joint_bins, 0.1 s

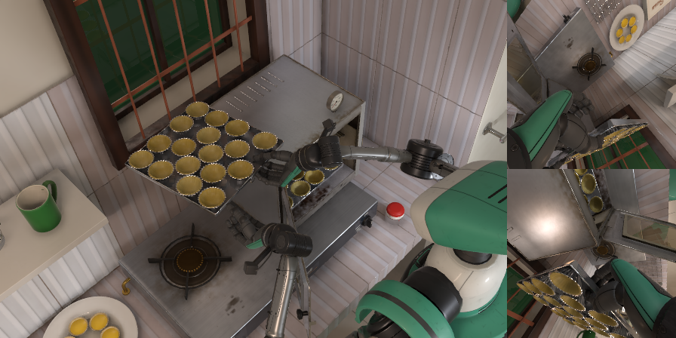R joints 67 13 -53 102 -146 83 37, 565 74 1342, 88 47 1, 1 -1 -100, 0, tips 15 41 122, 20 52 124, 4 52 125, -12 51 121, -28 50 109. L joints 32 56 -15 139 -142 87 44, 483 242 1343, 99 -4 10, -10 -2 99, 51, tips 15 -14 124, 21 -79 125, 4 -80 125, -13 -81 121, -27 -82 110. Torso joints 444. Camera -191 694 2464, 50 -40 -76, -69 -72 -8

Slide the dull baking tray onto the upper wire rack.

128 128 128 128 128 128 128 1 128 128 128 128 128 128 128 128 128 128 128 128 128 128 128 128 128 128 128 128 128 128 134 128 128 128 128 128 128 128 128 128 128 128 128 128 128 128 128
